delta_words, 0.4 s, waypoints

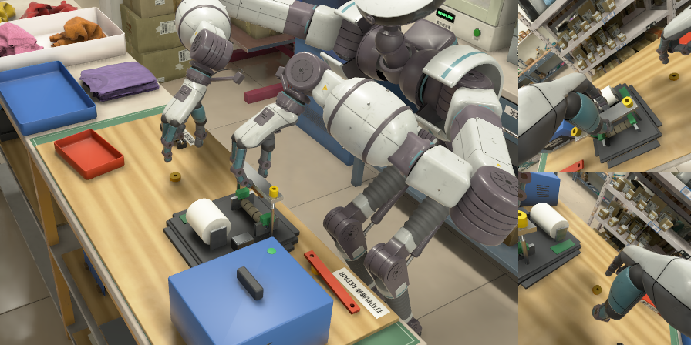R -160 863 1334, 0 100 0, -70 0 -72, 51, tips 22 11 153, 22 110 155, 8 54 93. L 14 805 1151, 0 100 0, 85 0 53, 25, tips 21 -35 156, 31 -81 157, 4 -81 157. Base. Camera 1815, 2 57 82, 100 -3 0

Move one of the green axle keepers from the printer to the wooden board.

R right 4 up 8 near 3 close 22t500515500i500483500m500500500 L right 31 up 24 near 41 tipaway 0 close 15t500462488i499517495m502518493
